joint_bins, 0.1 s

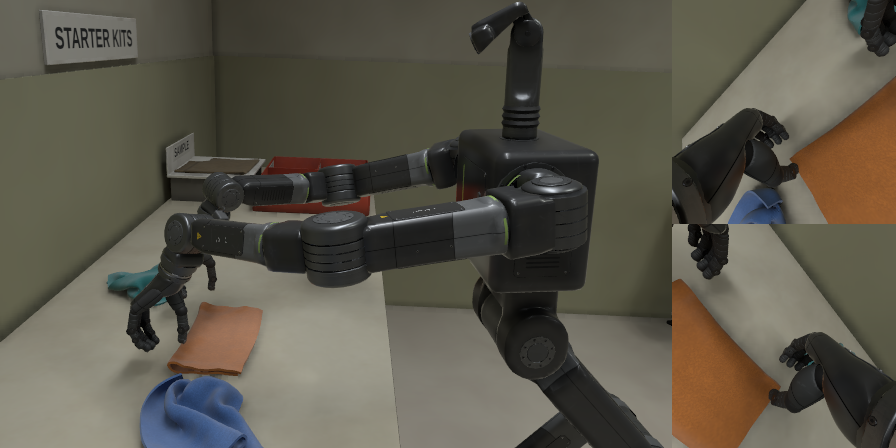R joints 73 26 -67 66 57 -72 26, 629 -161 69, -20 -4 -98, 96 19 -21, 45, tips 15 17 124, 21 77 125, 4 77 125, -13 77 121, -28 79 109. L joints 85 10 -92 51 72 -61 35, 646 55 61, -21 4 -98, -96 18 21, 40, tips 15 -19 124, 21 -74 125, 4 -74 125, -13 -75 122, -27 -77 109. Torso joints 283. Base. Camera 398 1085 602, -5 -96 -29, -100 4 4

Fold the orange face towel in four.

129 130 128 132 132 130 117 120 128 128 128 128 128 128 128 128 128 128 128 128 128 128 128 131 134 128 138 126 128 130 107 128 128 128 128 128 128 128 128 128 128 128 128 128 128 128 128 128 128 128
